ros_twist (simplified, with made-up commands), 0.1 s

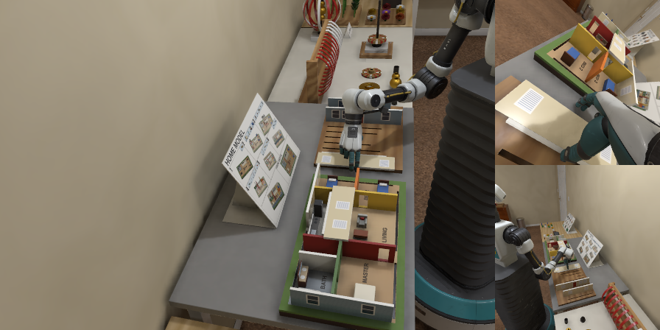R 416 -256 40, -10 -11 -99, 70 70 -15, 85, tips 15 -3 125, 24 97 125, 6 97 125, -10 40 66, -22 39 59. Base. Camera 1281 719 1078, -32 -71 -62, -87 49 -12

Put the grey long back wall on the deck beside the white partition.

twist: {linear: {x: -0.114, y: 0.099, z: 0.018}, angular: {x: 0.11, y: -0.12, z: 0.04}}
gripper: {position: 0.086}
thumb: {thumb_x: 0.000, thumb_y: 0.000, thumb_z: 0.000}
index: {index_x: 0.000, index_y: 0.000, index_z: 0.000}
middle: {middle_x: 0.000, middle_y: 0.000, middle_z: 0.000}
ring: {ring_x: 0.000, ring_y: 0.000, ring_z: 0.000}
little: {little_x: 0.000, little_y: 0.000, little_z: 0.000}
cmd_vel: {linear: {x: 0.000, y: 0.000}, angular: {z: 0.00}}
